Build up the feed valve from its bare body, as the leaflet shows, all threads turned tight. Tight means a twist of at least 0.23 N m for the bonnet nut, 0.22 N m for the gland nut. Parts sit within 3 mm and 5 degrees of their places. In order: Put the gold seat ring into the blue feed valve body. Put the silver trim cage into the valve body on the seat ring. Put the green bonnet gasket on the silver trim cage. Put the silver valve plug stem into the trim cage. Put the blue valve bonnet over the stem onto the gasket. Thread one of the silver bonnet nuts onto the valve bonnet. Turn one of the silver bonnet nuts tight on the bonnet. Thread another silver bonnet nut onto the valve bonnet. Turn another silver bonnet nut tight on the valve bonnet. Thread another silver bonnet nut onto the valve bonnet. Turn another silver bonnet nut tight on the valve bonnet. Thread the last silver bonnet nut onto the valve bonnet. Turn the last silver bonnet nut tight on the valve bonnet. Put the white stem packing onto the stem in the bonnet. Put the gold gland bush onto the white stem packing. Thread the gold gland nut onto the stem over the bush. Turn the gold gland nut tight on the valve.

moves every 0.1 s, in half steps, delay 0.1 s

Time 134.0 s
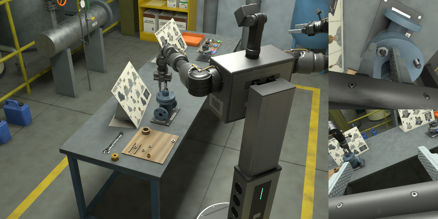C534 R683683734421529554558505582110e748688635 L495788741500600500600500491024e512704682

L499500499500380500500e500500500
L499500499499380501500e500498500
L500500500499382501500e501498499
L500500500500380500500e500500500
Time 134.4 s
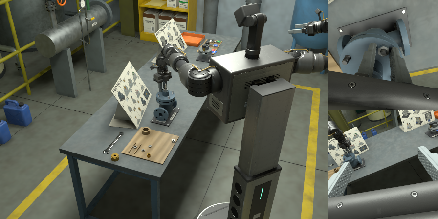C534 R683683734421529554558504582110e748688636 L494788740500600500571500570024e512704682

L500500500501380501500e499500499
L499500499500378500500e497498500
L500500500500380500500e497496500
L500498500500382500500e500498500
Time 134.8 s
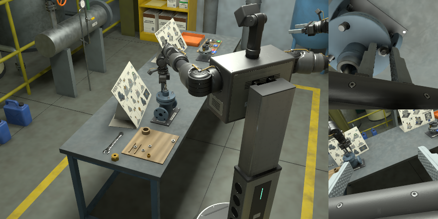C534 R683683734421529554558505582110e748688636 L494788740500600500491500600024e512704682

L500500500500382500500e500500500
L500500500500380500500e500500500
L500500500500380500500e504504498
L500500500501380501500e504504501
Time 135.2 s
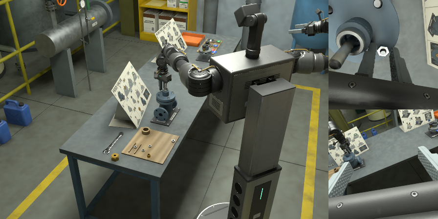C534 R683683734421529554558505582110e748688635 L494788740500600500418500557024e512704682

L500500500501382501500e501502499
L499500499500380500500e497498500
L499500499501380499500e496500499
L500500500500380500500e504502501
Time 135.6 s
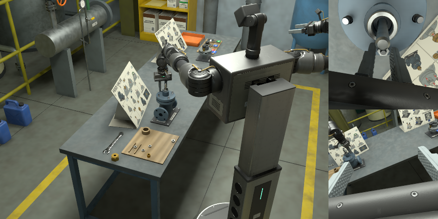C534 R683683734421529554558505582110e748688636 L494788740500600500403500474024e513704682

L500500500500390500500e510506501
L501500499500430500500
L500500500500472500500
hold
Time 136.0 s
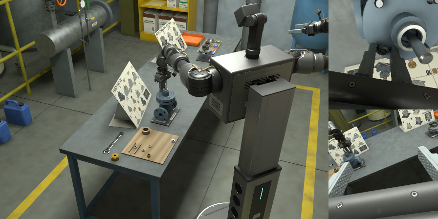C534 R683683734421529554558505582110e748688636 L494788740500600500438500422024e514705682

hold
L499500499501500499476
hold
hold
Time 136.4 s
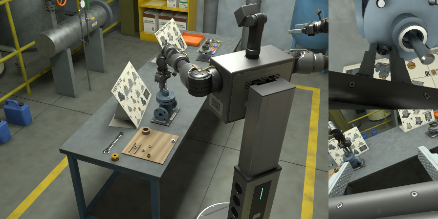C534 R683683734421529554558505582110e748688636 L494788740500600500438500421017e514705682

hold
L500498500500510500500
L500498500500550500500
L500498500500594500500
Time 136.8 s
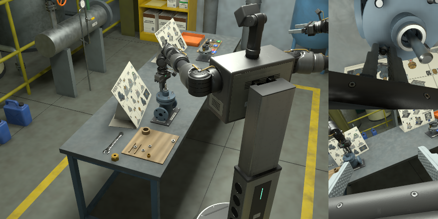C534 R683683734421529554558505582110e748688636 L494788740500600500433500426016e514705682

L500498500500616500500
L499498499500620500500
L499500499500618500500
L499500499500620500500e489484498
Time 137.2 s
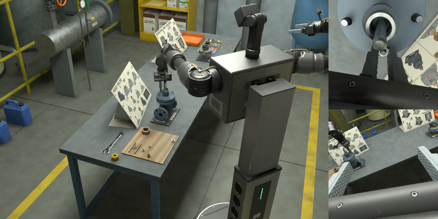C534 R683683734421529554558505582110e748688636 L494789740500600500400500499016e507700681

L499500499500620500500e499498499
L499500499500620500500e501502501
L499500499500620500500e501502499
L499500499500622500500e500500500
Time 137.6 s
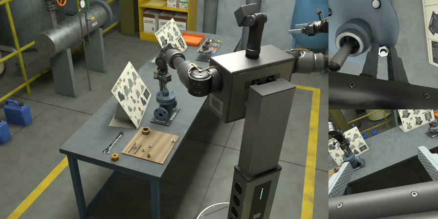C534 R683683734421529554558505582110e748688635 L494789740500600500435500576016e506698680

L499500499500622500500e500500500
L499500499500618500500e501500501
L499500499500622500500e501500501
L499500499500620500500e500498500
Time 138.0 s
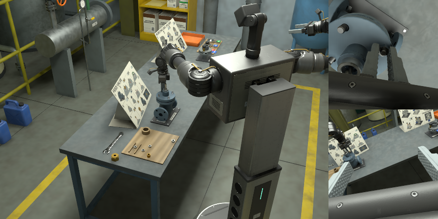C534 R683683734421529554558505582110e748688635 L494789740500600500517500598016e506698681

L499500499500620500500e500500500
L499500499500622500500e500500500
L499500499500622500500e500500500
L500500500500620500500e503502500
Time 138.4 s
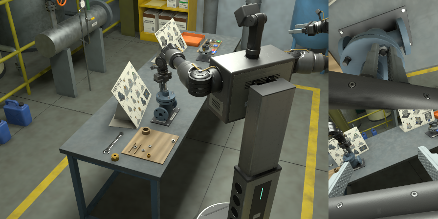C534 R683683734421529554558505582110e748688635 L494789740500600500587500549016e506698681

L500500500500618500500e503502500
L500500500500622500500e501500499
L499500499500620500500e497496500
L499500499500622500500e497498500
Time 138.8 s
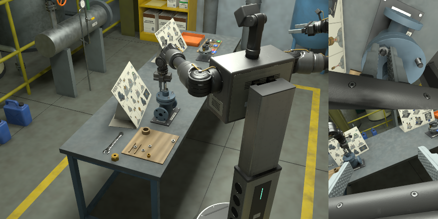C534 R683683734421529554558505582110e748688636 L494789740500600500594500465016e506698681

L499500499500622500500e499500499
L500500500500612500500e500500500
L500498500500572500500
L500498500500528500500
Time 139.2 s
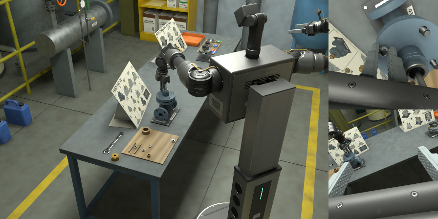C534 R683683734421529554558505582110e748688636 L494789740500600500538500408016e506697680

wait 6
L500496500
hold
hold
L500496500500500500510
L500496500500500500508
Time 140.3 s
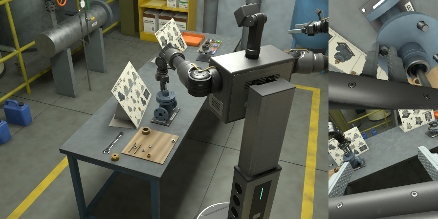C534 R683683734421529554558505582110e748688636 L494789740500600500533500406016e506697680

hold
hold
hold
hold
L499502499500474500500
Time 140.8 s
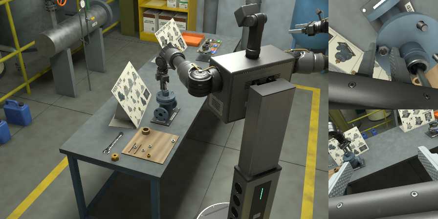C534 R683683734421529554558505582110e748688636 L494788741500600500533500406024e506696681

L500502500500428500500e516526500
L500500500500394500500
L500500500500382500500
L501500499500382500500
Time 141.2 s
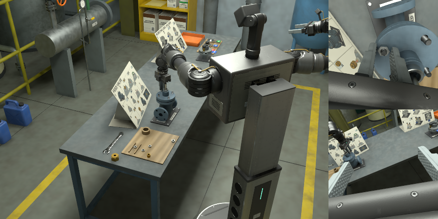C534 R683683734421529554558504582110e748688635 L494788741500600500571500430024e508701681

L501502499500382500500e517514502
L499500499500380500500e500500503
L499500499500380500500e497498500
L499500499500380500500e500500500
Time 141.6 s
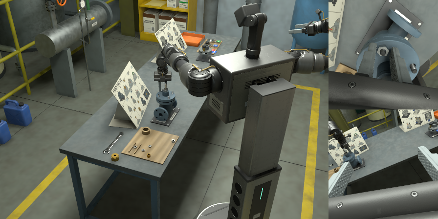C534 R683683734421529554558505582110e748688636 L494788740500600500600500508024e512704682

L500498500500380500500e500498500
L500500500500382500500e500500500
L500500500500382500500e504504501
L500500500500382500500e504504501
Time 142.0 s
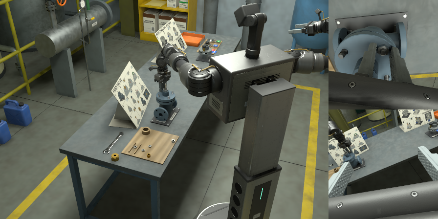C534 R683683734421529554558505582110e748688635 L494788740500600500557500582024e512704682

L500500500500380500500e500500500
L500500500500380500500e497498500
L499498499500380500500e496496502
L500500497500380500500e499500499
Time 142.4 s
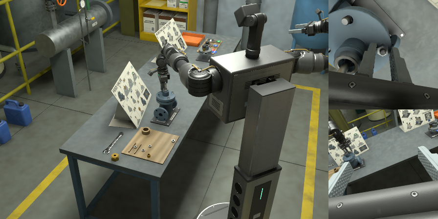C534 R683683734421529554558504582110e748688635 L494788741500600500474500597024e512704682

L500500500500378500500e499498501
L500500500500380500500e500500500
L500498500500382500500e500498500
L500500500500382500500e500498500
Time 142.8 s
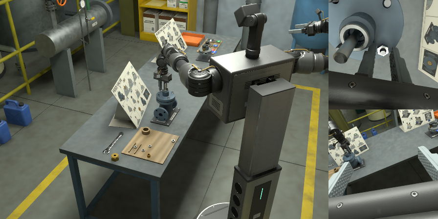C534 R683683734421529554558504582110e748688635 L494788741500600500409500542024e512704682

L500500500500380500500e504502498
L499500499500380500500e504504498
L500500500500382500500e508506499
L500500500500406500500
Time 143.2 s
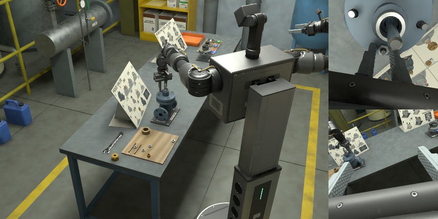C534 R683683734421529554558504582110e748688635 L494788740500600500409500458024e513704682

L500500500500450500500
hold
hold
hold
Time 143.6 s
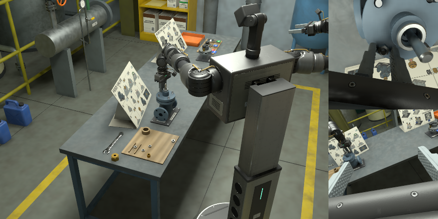C534 R683683734421529554558505582110e748688636 L494788740500600500436499424024e515706682

hold
hold
hold
L499502499
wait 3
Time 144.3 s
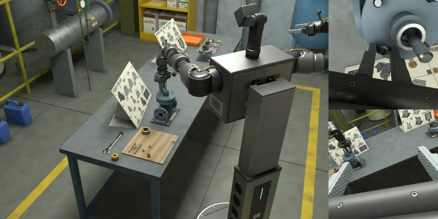C534 R683683734421529554558505582110e748688636 L494789740500600500435500424024e515706682

L500500500500500500476
hold
hold
hold
L501498499500520500500
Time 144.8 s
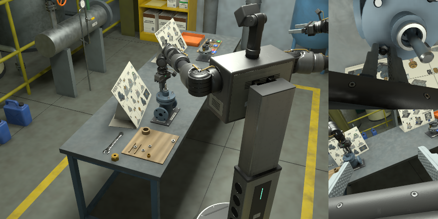C534 R683683734421529554558505582110e748688636 L494789740500600500435500424016e515706682

L501498499500554500500
L501498499500586500500
L500498497500608500500
L500500497500618500500
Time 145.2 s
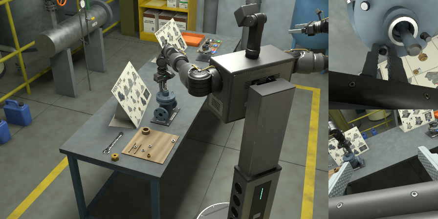C534 R683683734421529554558505582110e748688636 L494789741499600500413500450016e511703682

L500500497499620499500
L500500497499620499500e490482499
L499500499499620499500e497490500
L499500499500620500500e497498500
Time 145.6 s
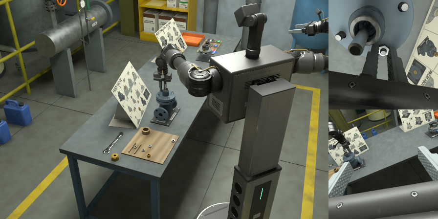C534 R683683734421529554558505582110e748688635 L494789741500600500406500534016e506698681

L497500497500620500500e499504501
L497500497499618501500e503502503
L497500497499618501500e503500503
L496500499500620500500e501502501
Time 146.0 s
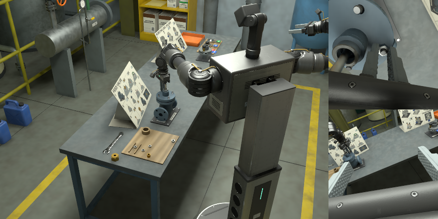C534 R683683734421529554558505582110e748688635 L495789740500600500465500594016e506698681

L497500500500618500500e501500501
L497500500500620500500e501500501
L497500500500620500500e501500501
L497500500501620501500e497500500
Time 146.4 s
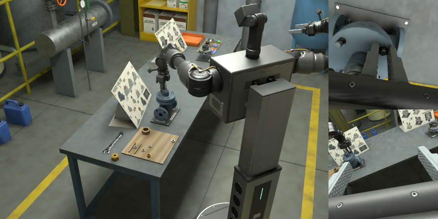C534 R683683734421529554558505582110e748688636 L495789740500600500550500587016e506698681

L497500500501620501500e497500500
L497500500500620500500e500500500
L497500500500620500500e500500500
L499500501500618500500e501500501
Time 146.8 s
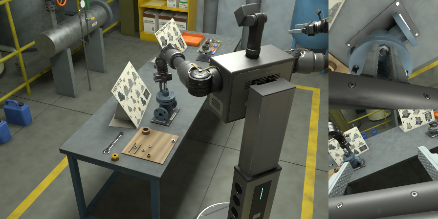C534 R683683734421529554558504582110e748688635 L494789740500600500599500517016e506698680

L499500501500620500500e501498499
L499500501500614500500e501498499
L499498501500602500500e503502503
L500498500500574500500
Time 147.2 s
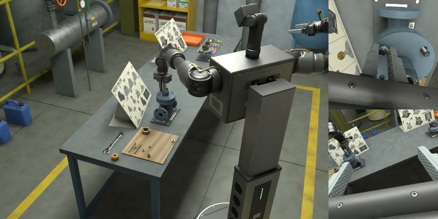C534 R683683734421529554558505582110e748688636 L494789740500600500578500437016e506698681

L500498500500538500500
hold
hold
hold
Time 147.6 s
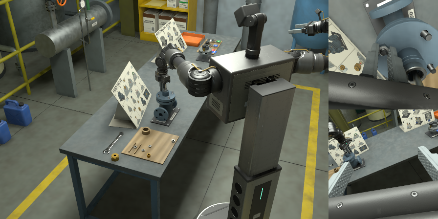C534 R683683734421529554558504582110e748688636 L494789740500600500554500416016e506697681

hold
hold
hold
L501498501
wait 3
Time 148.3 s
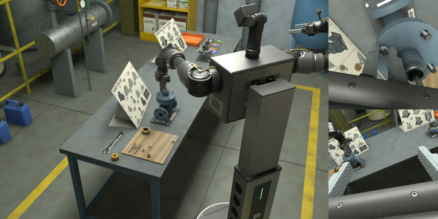C534 R683683734421529554558504582110e748688636 L494789740500600500554500416016e506697681

L501498501500518500500e501500499
L501498501500530500500e501502499
L501498501500524500500
hold
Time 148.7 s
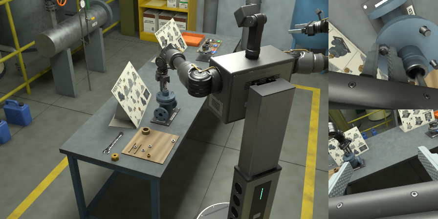C534 R683683734421529554558504582110e748689636 L494789740500600500544500410016e506698681

L503498500501506499500
hold
hold
L503498500500504500510
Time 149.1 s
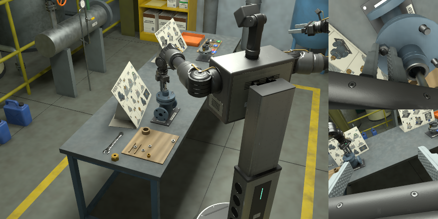C534 R683683734421529554558505582110e748689636 L494789740500600500542500409016e506697681

L503498500500502500508
hold
hold
hold
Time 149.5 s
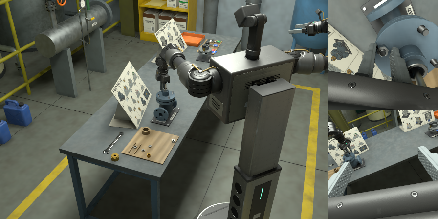C534 R683683734421529554558505582110e748689636 L495789740500600500541500409024e506697681

hold
hold
hold
L499500499
hold
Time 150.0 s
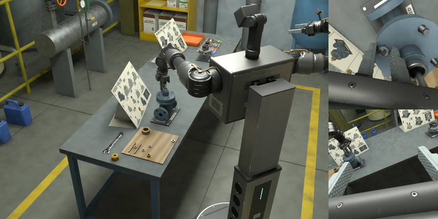C534 R683683734421529554558504582110e748689636 L495789740500600500541500409024e506697681

hold
hold
L499474499
L500442500
L500410500
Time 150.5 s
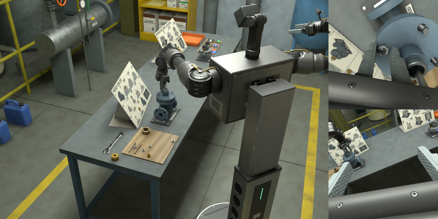C534 R683683734421529554558505582110e748689636 L494787740500600500541500409024e505696680

L500398494500496500500
L494398479500480500500
L490414457500460500500
L484446427499444499500
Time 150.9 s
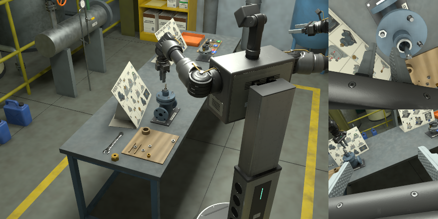C534 R683683734421529554558505582110e748689636 L494767739499600500546501411024e500680677

L476478404499434499500
L472504393500428500500
L475522392501422499503e399502421
L479536391500416497500e413514426
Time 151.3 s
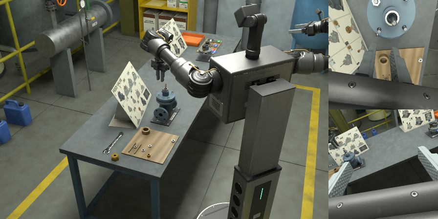C534 R683683734421529554557505582110e748689636 L490761721499600500580501440024e478673663

L481542395499414499500e425524428
L480548399499412499500
L478552401499410499500
L479556404499408499500
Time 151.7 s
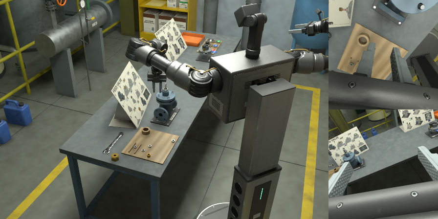C534 R683683734421529554558505582110e748688635 L486769699500600501600500499027e461677648

L480560402499406499500
L480560405500408500500
L482562409500410500500e463546430
L482566409500412500500e469542430
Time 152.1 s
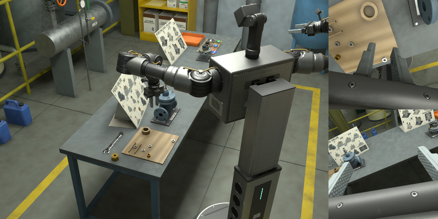C534 R683682734421529554557504582110e748688636 L481781679500600500579500561027e451688632

L482570412500414500500
L482572417499420499500
L482576420499424499500
L484580427500432500500
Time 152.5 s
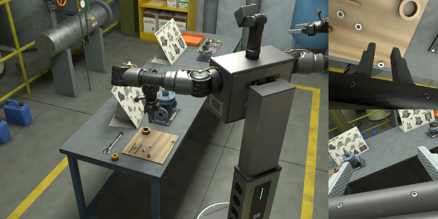C534 R683683734421529554558504582110e748689636 L477796660500600500528500596027e445698618

L488580436500440500500
L490568454500454500500
L494552473500468500500e502526483
L499534489500482500500e503514497
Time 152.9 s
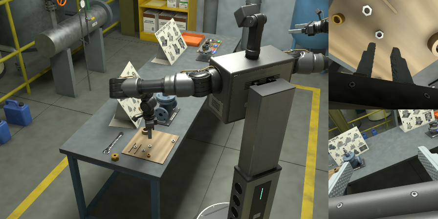C534 R683682734421529554557504582110e748689636 L475812647500600500485500599027e444708607

L498522496501490501500e501508499
hold
L500504500
hold
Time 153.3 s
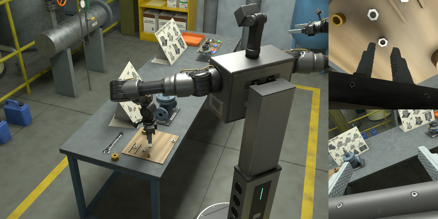C534 R683683734421529554558505582110e748688635 L474817645500600500475500597027e444710607

hold
L500498500
hold
L500512500
L501536501
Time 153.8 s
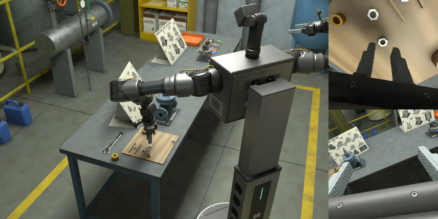C534 R683683734421529554558505582110e748688635 L474817645500600500476499597027e444710607

L501548501499502499500
L500544500
L500528500
hold
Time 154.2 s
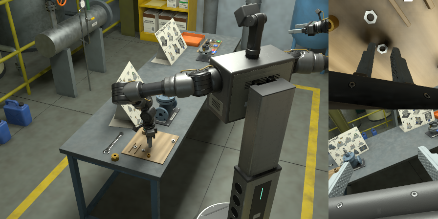C534 R683683734421529554558504582110e748688635 L474826646500600500477501597027e446715609

hold
hold
hold
L500500500500500500473
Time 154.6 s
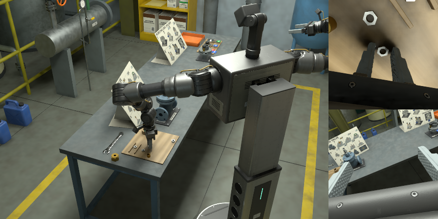C534 R683683734421529554558504582110e748688635 L475827645500600500477500597027e446716609

hold
hold
hold
hold
